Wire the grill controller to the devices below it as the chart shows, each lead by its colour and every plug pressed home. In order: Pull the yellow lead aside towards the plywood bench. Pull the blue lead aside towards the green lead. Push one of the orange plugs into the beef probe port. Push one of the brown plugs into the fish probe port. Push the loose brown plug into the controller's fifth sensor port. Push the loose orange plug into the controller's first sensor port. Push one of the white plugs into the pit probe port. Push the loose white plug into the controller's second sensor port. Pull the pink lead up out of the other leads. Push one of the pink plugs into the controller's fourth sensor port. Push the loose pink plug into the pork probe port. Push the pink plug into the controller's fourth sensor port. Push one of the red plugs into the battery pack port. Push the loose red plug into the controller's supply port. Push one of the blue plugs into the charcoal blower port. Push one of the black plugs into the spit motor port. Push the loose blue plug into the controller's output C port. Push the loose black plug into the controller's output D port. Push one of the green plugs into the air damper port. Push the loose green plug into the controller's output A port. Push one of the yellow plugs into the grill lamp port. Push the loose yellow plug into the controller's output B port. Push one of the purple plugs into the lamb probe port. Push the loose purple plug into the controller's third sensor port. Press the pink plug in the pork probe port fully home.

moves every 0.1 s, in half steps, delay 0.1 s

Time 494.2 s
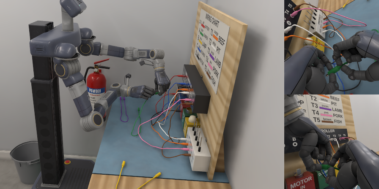C524 R528655596594533503525435428000t517537607i519553609m507544570r490540562l479539556e446674544 L534657600498600503464496593001t518466606i519443608m507455563r490457556l478458551e488623687

Rm500500497r500500497l500500498 Lt500504500i499496499
Rm500500497l500500498 Lt500505499i499494500m500501505r500502503l501502503
Lt499503500m500500506r500501503l500501503
Rm500500497r500501498l500501498 L498496502t499500500m500500506r500502506l500501504
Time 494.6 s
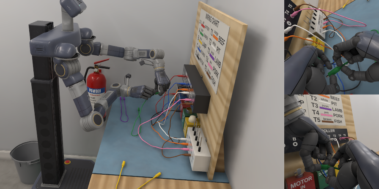C524 R528655596594533503525435428000t517537607i519553609m507544566r490540559l479540553e446674544 L534657599499600503465496593008t518470606i518438607m507456564r490457557l478458552e488623687

L498480504m500500506r500500504l500501502
R498500498502500500500 L499462510t500499500r500500504l500500502
R501508492504502500500m500501499r499502499l500501499 L500450526m500500503r500500502l501502503
R503518484506506501500 L500444546r500500502
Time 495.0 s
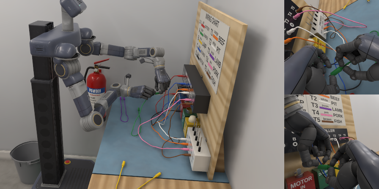C524 R528655596594533503525436427000t517537607i519553609m507544563r491541557l479541551e445674544 L534653600499600503465496593010t517471606i518436607m507456573r490459563l478460556e488621687

R508532475508508501500 L500450568r500500502l501501503
R511544465512512501500e484506497 L500460582r500500501e485484553
R518554455518516504500e490506503 L500472582r500501501
R527562450524520504500e493508511 L499480576
